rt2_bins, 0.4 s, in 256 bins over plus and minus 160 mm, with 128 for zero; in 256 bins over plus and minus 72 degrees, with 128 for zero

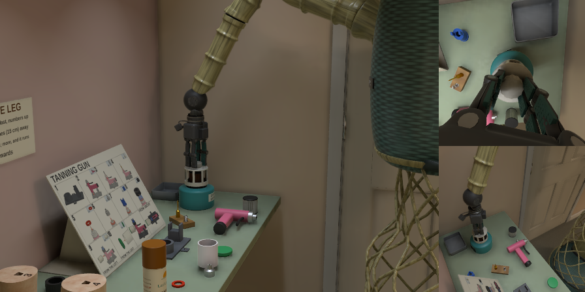R 737 -506 172, 0 0 -100, -58 -82 0, 39. Camera 471 1517 658, 9 -97 -21, -100 -9 0

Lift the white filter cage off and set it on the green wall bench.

0 125 126 155 128 128 131 189
